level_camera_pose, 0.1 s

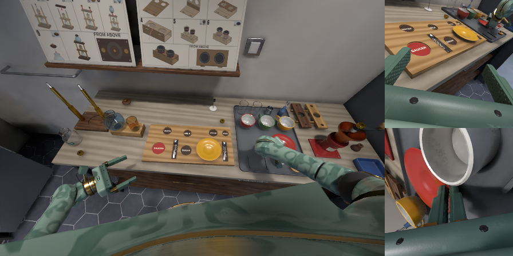R 433 697 351, 62 72 32, -64 69 -33, 5. L -269 604 211, 81 19 56, 58 -12 -81, 110. Base. Camera 723, 0 82 57, 100 0 0
R608674338562572532436569467005 L433651303581519556558488419110 B500500500

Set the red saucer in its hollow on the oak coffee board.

R608672338561573531435569467000
